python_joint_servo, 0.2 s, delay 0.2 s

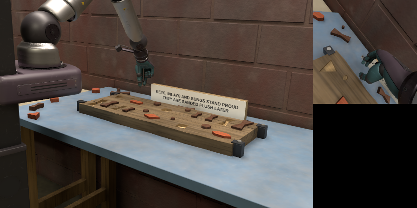R joints -10 54 7 85 47 9 -65, 643 205 109, -1 1 -100, 85 53 0, 28, tips 15 25 124, 24 69 125, 6 68 125, -10 40 66, -22 39 60. Torso joints 811. Base. Camera -400 -976 444, 67 69 -27, 72 -69 3
arm.servo_j([-0.170, 0.943, 0.126, 1.492, 0.828, 0.149, -1.129])
arm.gripper.move(0.028)
arm.move_thumb(0.015, 0.025, 0.124)
arm.move_index(0.024, 0.069, 0.125)
arm.move_middle(0.006, 0.068, 0.125)
arm.move_ring(-0.010, 0.040, 0.066)
arm.move_little(-0.022, 0.039, 0.060)
torso.move(0.811)
base.move(0.000, 0.000, 0.000)

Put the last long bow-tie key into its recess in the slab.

arm.servo_j([-0.489, 1.074, -0.110, 1.199, 0.778, 0.313, -0.868])
arm.move_middle(0.006, 0.069, 0.125)
arm.move_ring(-0.010, 0.041, 0.066)
arm.move_little(-0.021, 0.039, 0.060)
